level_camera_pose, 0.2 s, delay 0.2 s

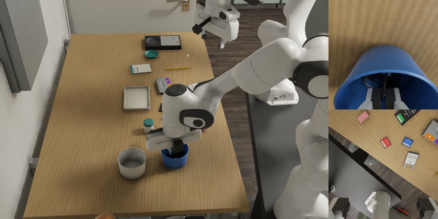R 195 720 1248, -5 99 -9, -64 4 77, 80. L 46 995 926, 0 100 1, 95 0 32, 5. Camera 1930, 1 65 76, 100 -1 0
R549680562495599491436504577080 L512749482500600501595500532005

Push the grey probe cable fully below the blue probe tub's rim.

L512751479500600501595500532007
